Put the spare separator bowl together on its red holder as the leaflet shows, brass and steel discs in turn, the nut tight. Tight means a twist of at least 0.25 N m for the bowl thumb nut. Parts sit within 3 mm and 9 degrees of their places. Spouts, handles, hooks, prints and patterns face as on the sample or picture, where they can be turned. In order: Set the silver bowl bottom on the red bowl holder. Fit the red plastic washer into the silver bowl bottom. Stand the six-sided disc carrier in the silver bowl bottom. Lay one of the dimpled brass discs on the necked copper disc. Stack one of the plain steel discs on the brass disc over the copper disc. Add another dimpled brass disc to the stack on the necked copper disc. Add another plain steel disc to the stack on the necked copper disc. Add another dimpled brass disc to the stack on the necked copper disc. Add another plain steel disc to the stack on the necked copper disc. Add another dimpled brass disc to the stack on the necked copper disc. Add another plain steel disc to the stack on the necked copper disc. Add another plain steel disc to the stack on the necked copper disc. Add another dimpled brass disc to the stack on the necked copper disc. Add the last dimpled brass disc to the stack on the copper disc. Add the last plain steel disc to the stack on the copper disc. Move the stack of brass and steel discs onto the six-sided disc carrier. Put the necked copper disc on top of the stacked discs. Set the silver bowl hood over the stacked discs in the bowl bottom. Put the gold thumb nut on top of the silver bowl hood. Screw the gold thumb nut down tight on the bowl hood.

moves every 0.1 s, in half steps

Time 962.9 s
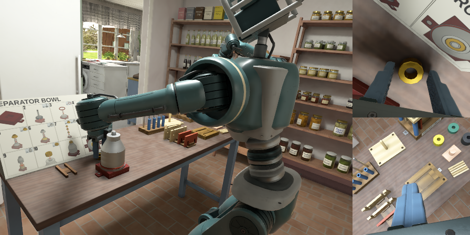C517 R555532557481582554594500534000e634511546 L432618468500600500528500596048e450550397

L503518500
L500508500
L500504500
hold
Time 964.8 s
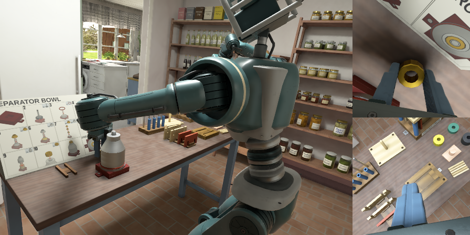C517 R555532557481582554594500534000e634511546 L432614468500600500525500597035e450549396

L514410488500468500500
L520396480500450500500e490458469
L525390477500442500500e491456471
L528388477500440500500e494458474
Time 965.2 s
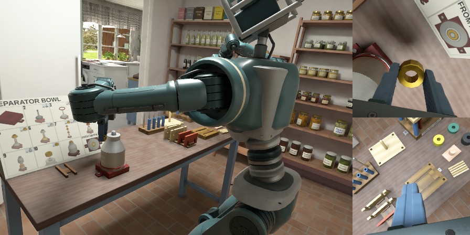C517 R555532557481582554594500534000e634511546 L436594464500600500494500600035e448541390

L532396473499438498500e495460475
L538408468499438498500
L546434461500444500500
L549462459500452500500
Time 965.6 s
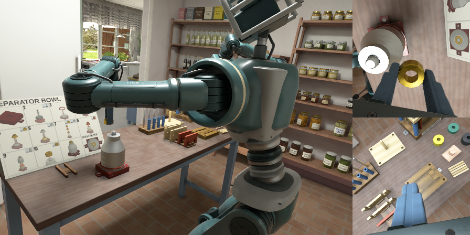C517 R555532557481582554594500534000e634511546 L444575458500600501453499589035e447534384

L540486464499466498500
L528496477499480498500
L514500488
hold
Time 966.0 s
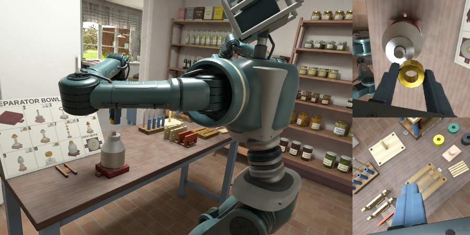C517 R555532557481582554594500534000e634511546 L450573452500600500439500579035e448533379

hold
hold
hold
L502502490
L503506482
